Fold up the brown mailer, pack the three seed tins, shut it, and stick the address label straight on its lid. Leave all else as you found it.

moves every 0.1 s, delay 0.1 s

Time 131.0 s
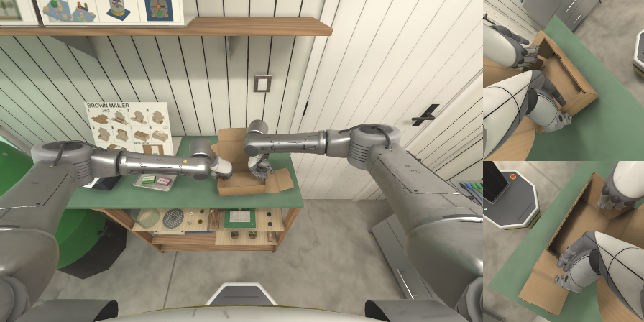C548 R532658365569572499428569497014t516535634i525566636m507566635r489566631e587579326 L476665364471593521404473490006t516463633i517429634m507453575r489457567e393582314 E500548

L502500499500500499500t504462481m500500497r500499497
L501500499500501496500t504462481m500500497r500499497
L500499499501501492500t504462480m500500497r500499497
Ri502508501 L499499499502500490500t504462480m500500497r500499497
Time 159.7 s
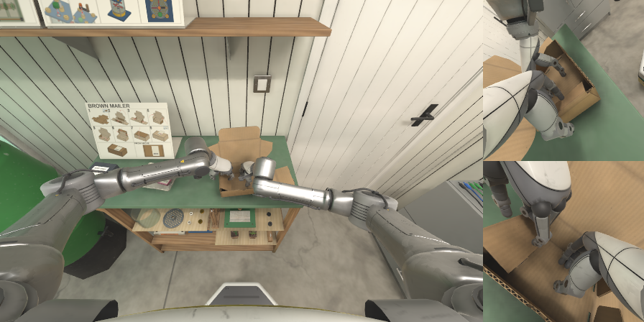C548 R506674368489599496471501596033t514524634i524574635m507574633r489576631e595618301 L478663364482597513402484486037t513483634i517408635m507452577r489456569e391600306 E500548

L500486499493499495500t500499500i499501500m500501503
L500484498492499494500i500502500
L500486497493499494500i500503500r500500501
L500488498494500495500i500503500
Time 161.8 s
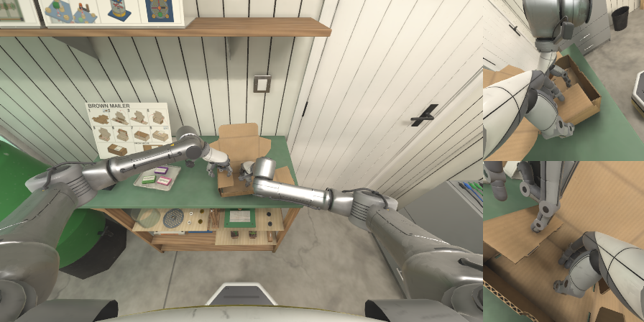C548 R506674368489599496471501596033t514524634i524574635m507574633r489576631e595618301 L478654362493600499401493486033t513482634i517412636m505454589r487457582e389595307 E500548

Lm500494510r500495510
Lm500493510r501494510
Lm500493510r501493509
Lm501492510r500493509
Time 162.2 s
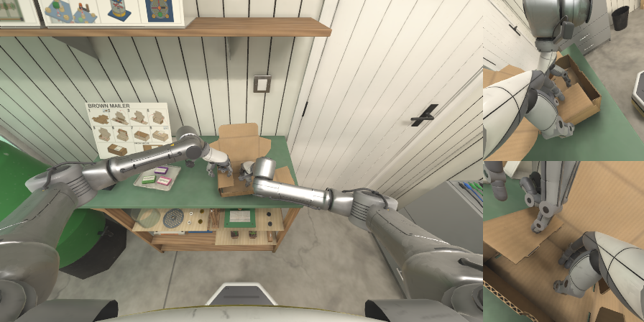C548 R506674368489599496471501596033t514524634i524574635m507574633r489576631e595618301 L478654362493600499401493486036t513482634i517412636m505447602r487449595e389595307 E500548

Lm500491509r500492509
Lm500490509r500491508
Lm500489508r500490508
L500501500500500499500m501491507r501493507
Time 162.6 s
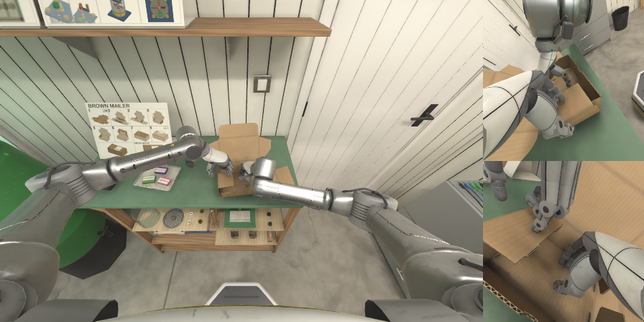C548 R506674368489599496471501596033t514524634i524574635m507574633r489576631e595618301 L478654362493600499401493486042t513482634i517413636m505435614r487438606e389595307 E500548

R503515498 L500503500501500494500m501494506r501495505
R503513498 L499505500502500488500m501495505r500497505
R502512498 L498506500502499485500m500495505r500497505
R502509498 L498507500503499483500m500495505r500497504
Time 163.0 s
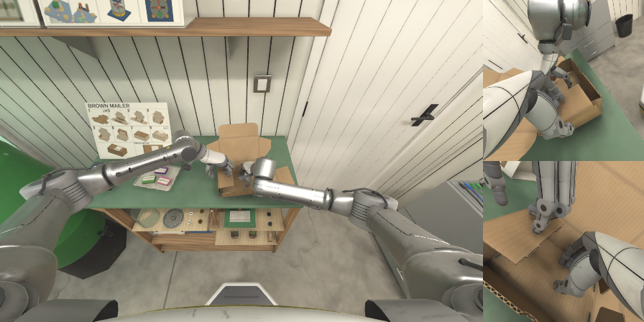C548 R506674368489599495472501596033t514524634i524574635m507574633r489576631e595618301 L478656361509600501401509486045t513482634i517412636m506429621r488432614e385599301 E500548

R503500498t500503500 L499507501503499482500m500496505r500497504
R504488498500500500500 L498507501503499482500m501496505r500497504
R504471499500498500500t500499500i501502500e509484509 L499505500503499485500m501495504r500497504
R504457498500498501500e513478512 L499504498502499488500m501495504r500497504
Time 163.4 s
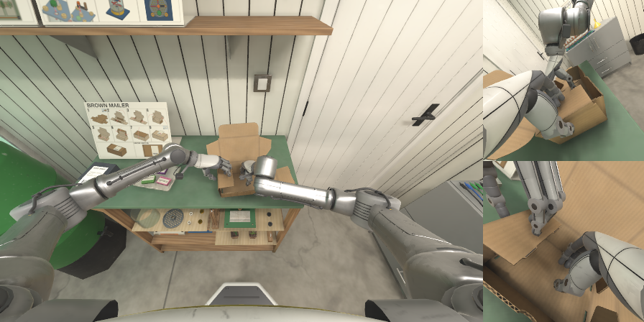C548 R507668367489599495471502596032t515527634i525575635m507576635r489577631e598615301 L478658361534594505407534485048t513482634i517411636m505425627r488428620e382606291 E500548

R506463496500499503500e513483507 L500502498502500493500m501495504r500497504
R505482497t500499500 L501500499501500498500m501495504r500497504
L501500499m501495504r500496504
R501500500500500500500 Lm502494504r500496503
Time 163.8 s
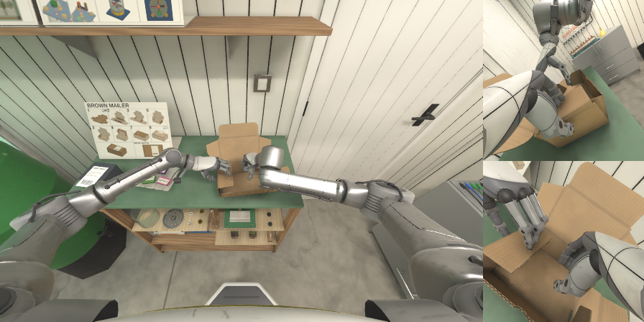C548 R508658366487599495470501595034t514525634i525576635m507576635r489577631e602610303 L478658361540591507410540486050t513482634i517412636m506420632r488423625e382608289 E500548

Lm503493503r500495503
Lm504492503r500495503
R502498498500500501500 L501499499m503493503r500495503
R508491496501502505500 L501499498500500500500m501499501r500496503
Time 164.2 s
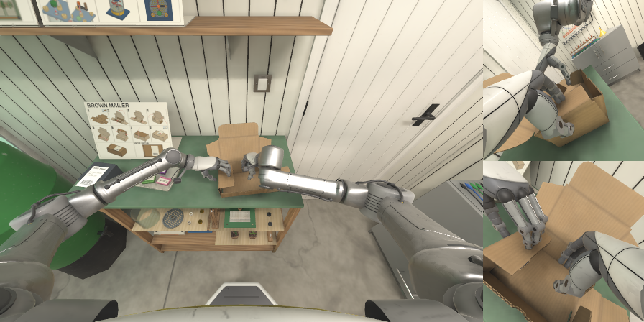C548 R509658366486599495470501595034t514525634i525576635m507576635r489577631e602610302 L478658361540591507410540486054t513482634i518412636m507412636r488417630e382608289 E500548

R514484494502504509500 L500499497m500502500r500497502
R518481493502505511500 Lm500503499
R518482493502505511500
R520488492502505512500
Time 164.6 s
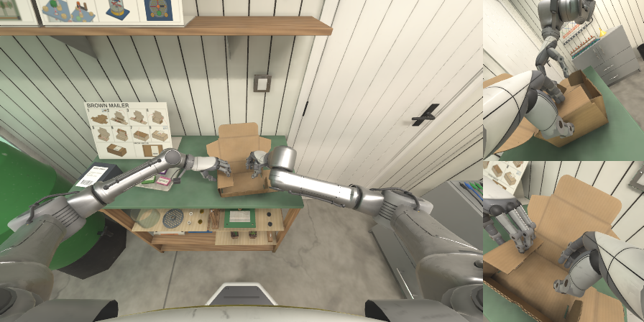C548 R514651364472596500477493597034t514525634i525576635m507576635r489577631e611612294 L478658361540591507410540486053t513482634i517413636m506413635r488414632e381608289 E500548

R521493491502507514500
R522495491502508515500
R522496491502507515500
R518497492502506513500
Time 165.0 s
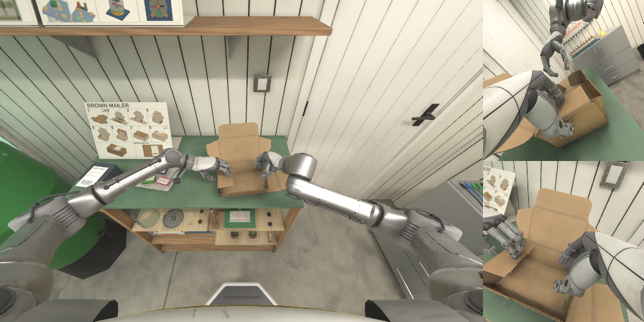C548 R523647361452587507489487599034t514525634i525576635m507576635r489577631e620617278 L478658361540591507410541486053t513482634i517413636m506413635r488414632e381608289 E500548

R513498494502505509500
R506499496e504503489
Re502499499
R500500500500500501500
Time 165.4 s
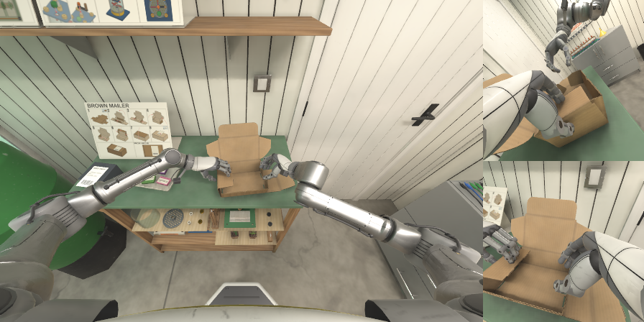C548 R526647360445583510495484599034t514525634i525576635m507576635r489577631e623619272 L478658361540591507410540486053t513482634i517414636m506413635r488414632e381608289 E500548

hold
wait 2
R500499499
L500499498
hold
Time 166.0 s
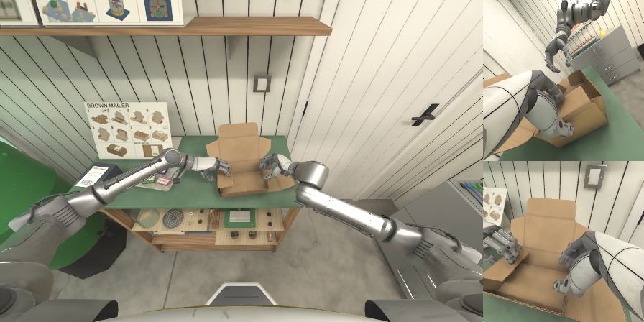C548 R526647360445583510495485599034t514525634i525576635m507576635r489577631e623619272 L478658361540591507410540486053t513482634i517414636m506413635r488414632e381608289 E500548

L500499498
hold
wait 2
Rt499493501i500511500m500505500r500501500
Rt495472500i500532496m500522499r500513500
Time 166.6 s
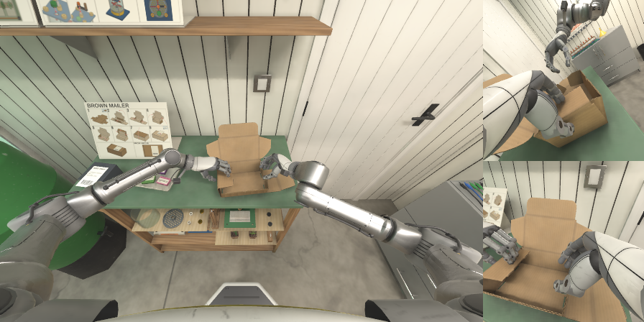C548 R526647360445583510495485599038t514524635i525579635m507577635r489577631e623619272 L478658361540591507410540486053t513482634i517414636m506413635r488414632e381608289 E500548

Rt493450491i500549487m500541493r500536495
Rt493450483i499549479m500551483r500553485
Rt496466483m500540481r500545482
Rt499485489i500515489
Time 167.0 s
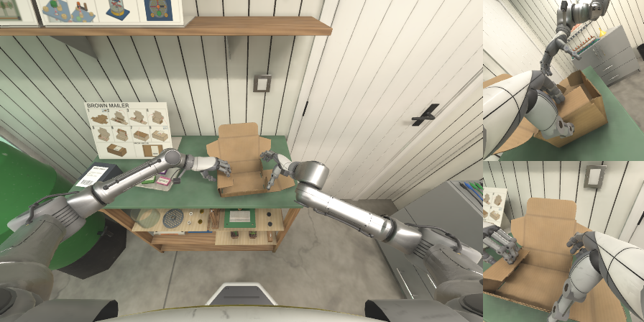C548 R526647360445583510495485599104t506470624i525637616m507633620r489631619e623619272 L478658361540591507410540486053t513482634i517414636m506413635r488414632e381608289 E500548

Rm500510491r500510492
Rt500496495m500504496r500506494
Ri500501499
hold
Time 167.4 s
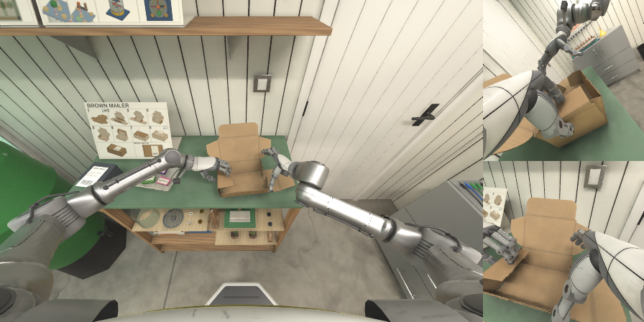C548 R526647360445583510495485599104t506461615i525642612m507642612r489642609e623619272 L478658361540591507410540486053t513482634i517414636m506413635r488414632e381608289 E500548

hold
Lt499503500i500496500m501499500
Lt498511502i502488501m501493501r500495501
Lt497521501i503483501m501483501r500486501
Lt496523498i504482499m501481500r500482500
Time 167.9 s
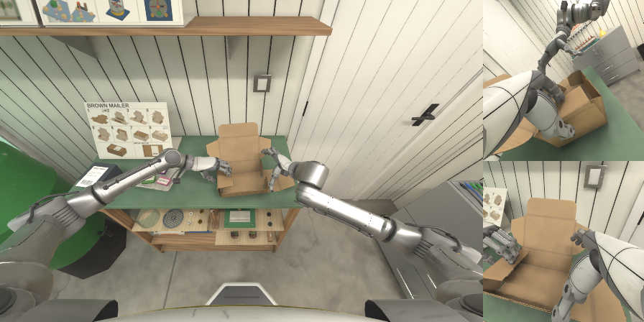C548 R526647360445583510495485599104t506461615i525642612m507642612r489643608e623619272 L478658361540591507410540486076t511495636i520401637m506404636r488407633e381608289 E500548

Li504486497m500483499r500480499
Li504493498r501490499
Lr501493499
Lt500501500
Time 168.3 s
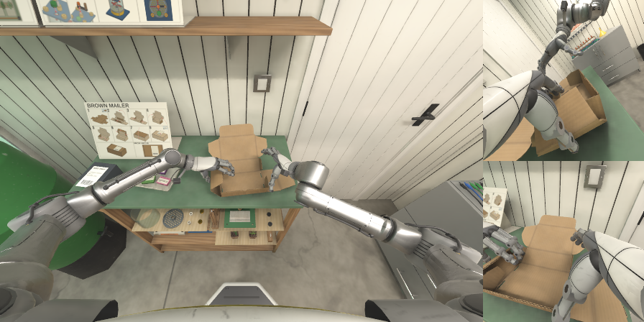C548 R526647360445583510495485599104t506461615i525642612m507642612r489643608e623619272 L478658361540591507410540486104t509510633i524391636m506387635r489389632e381608289 E500548

Lr500498500
Rt500501501i500497503m500498503r500498503 Lt501494501i500499500m500503500r500503500
R499501499t501505503i500494506m500494506r500494506 L500499498t501490501i500503500m500506500r500507500
R498502499t501508507i500491508m500491508r500491508 L500498498t502489501i500506500m500509500r500510500
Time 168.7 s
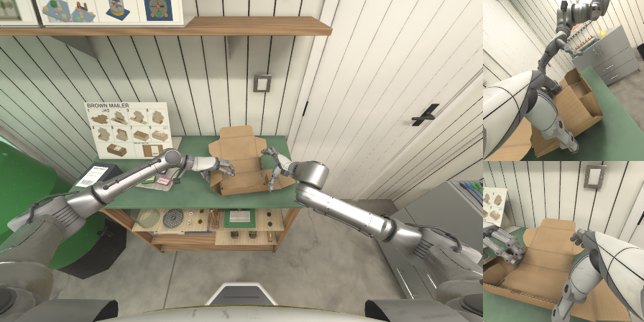C548 R526647360445583510495485599104t506462616i525639615m507640616r489640612e623619272 L478658360540591507410540486097t510504634i525392636m506390635r489391631e381608289 E500548

R497503499t501510509i500490509m500490509r500490509 L500498498t502490500i500509499m500510500r500510500
R497503499t501512508i500489509m500490509r500490509 L500498498500501500500t502490500i500509499m500511500r500510500
R497504499t501510506m500493506r500493506 Lt502491500i500509500m500511500r500510500
R496505499t499506503i500497500m500499499r500495503 Lt502490500i500509500m500510500r500510500
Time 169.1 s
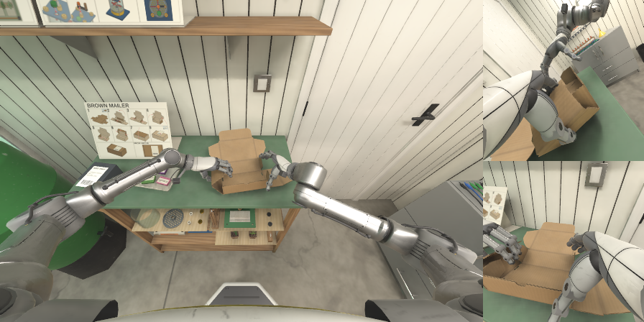C548 R525649360445583510495485599104t507476626i525627626m507627627r489628623e621621272 L478658360540592506410540486071t512491634i524404635m506404635r489404631e381608289 E500548

R496505500t499495498i500499500m500499500r500498501 Lt501497500i500510500m500510500r499510500
R497506500t499495497i500497503m500496503r500497502 Lt500503500i500498500m500505500r499505500
R498507499t500500499i500499502m500496503 Lt500497500i500501500m500501500r500504500
R499506498t501505501i500497502m500497502 Lt501478497i500510499m500503499
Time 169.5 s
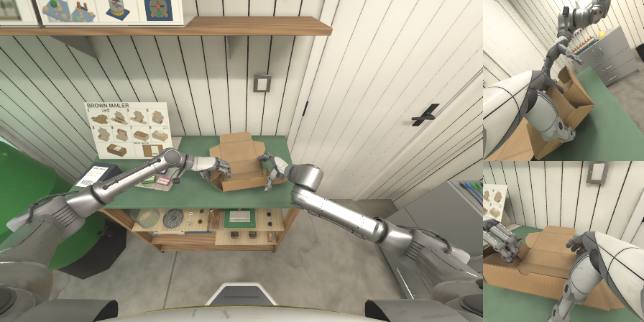C548 R523652360445583510495485599104t507475626i525624628m507624628r489624625e619623271 L478658360540592506410540486064t512490634i524408636m506413635r488413631e381608289 E500548

R499505498t500514505i500493502m500496501 Lt503462492i499522497m500509498
R500505499t500501500i500500501m500500501 Lt503458488i499523496m500511497
R501505499t500503501i500500501m499500500 Lt501472493i499514498m500505499
R501505499t500496498i500502499m500502500 Lt500478495i499512499m500505500r500504500
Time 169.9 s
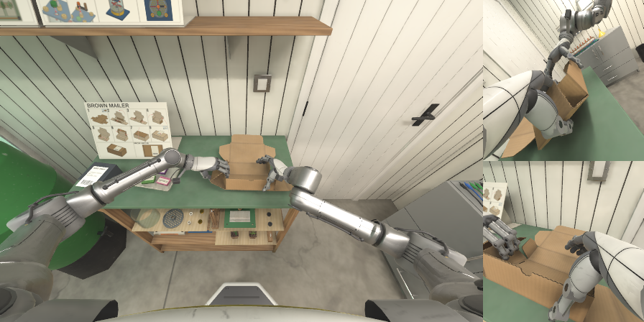C548 R523654360445583510495485599104t508481628i525623629m507623629r489624625e618624270 L478658360540592506409540486037t515475632i525421633m506423633r489415631e381608289 E500548

R500504499t500497499 Lt499487498i499507500m500501501r500507500
R500503499 Lt498494500i499503501m500498501
R500503499t500498499i500501500 Lt497497500i499502501m500496501
Lt497498500i500501501m500496501
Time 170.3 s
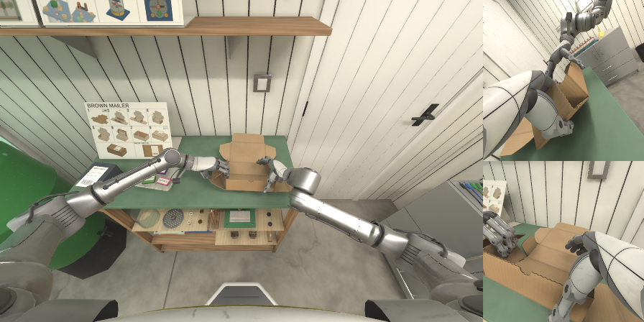C548 R523656360445583510495485599104t507478627i525623628m507624629r489624625e618625270 L478658360540591506409540487043t514479633i525418635m506422634r489422631e381608289 E500548

R500501499 Lt498499500i500501501
Rt500501500 Lt498498500i500501501m500498501
Lt498498500i500501500
Lt498498500i500501500
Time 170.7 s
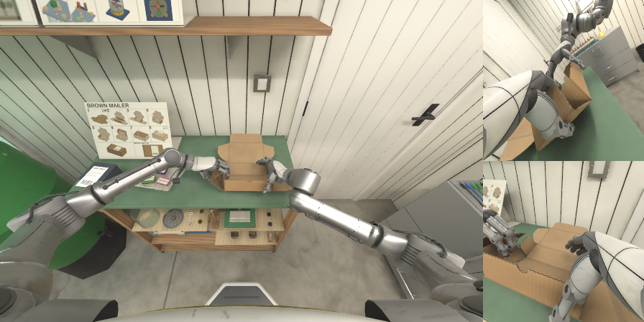C548 R523657360445583510495485599104t508479627i525623628m507624629r489624625e618625269 L478658360540591506410540486049t513483634i525417636m506419635r489422631e381608289 E500548

Lt499498500m500499500
Lt499498500
Lt499498500i499500500
Lt499498500
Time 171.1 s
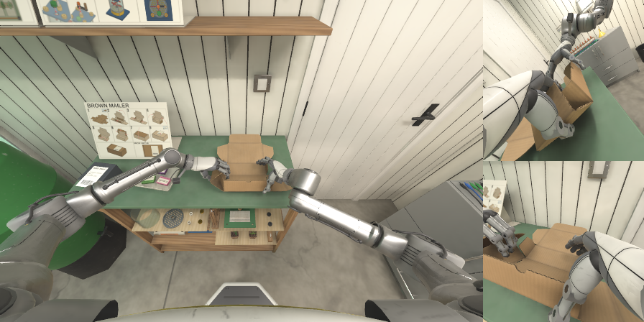C548 R523657360445583510495485599104t508480627i525623628m507624629r489624625e618625269 L478658360540592506410540486051t513484634i525416635m506418635r489422631e381608289 E500548

Lt499498500
Lt500498500i500501500
Lt500498500
Rt500497499i500502498m500502498r500502498 Lt500498500
R501499499500501500500t499493499i500506496m500505496r500506496 Lt500498500
